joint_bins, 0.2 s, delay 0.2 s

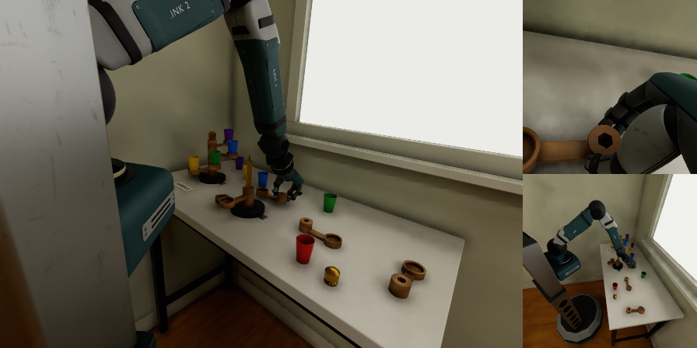R joints 39 48 111 -14 40, 517 -328 34, 31 25 -92, 33 -93 -14, 28, tips 15 24 124, 21 66 125, 4 67 125. Torso joints 667. Base. Camera -238 -230 367, 94 -3 -33, -1 -100 6

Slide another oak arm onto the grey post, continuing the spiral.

146 122 135 126 127 35 128 128 128 128 128 128 128 128 128 128 128 128 128
